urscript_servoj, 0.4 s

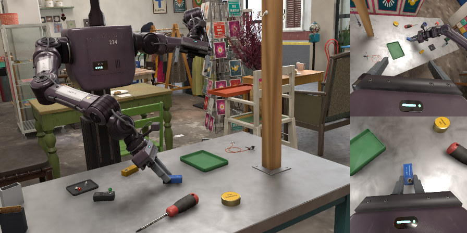R joints 66 17 -72 46 -50 -1 -130, 699 -37 885, 34 51 -79, 83 -56 0, 24. L joints -2 81 33 133 -69 14 -61, 447 232 1188, 54 -51 -66, -44 -85 29, 110. Torso joints 771. Camera 1601 -486 1337, -85 47 -25, 49 87 -7
servoj([1.1571, 0.2958, -1.2482, 0.8045, -0.8766, -0.0163, -2.2606]) # right
rq_move(199) # right
servoj([-0.0362, 1.4178, 0.5778, 2.3266, -1.2093, 0.2382, -1.0620]) # left
rq_move(0) # left
set_torso([0.771])

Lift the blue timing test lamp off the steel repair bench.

servoj([1.1971, 0.3767, -1.2260, 0.9553, -0.9724, -0.0171, -2.2322]) # right
rq_move(254) # right
servoj([-0.0350, 1.4166, 0.5787, 2.3277, -1.2113, 0.2397, -1.0600]) # left
rq_move(86) # left
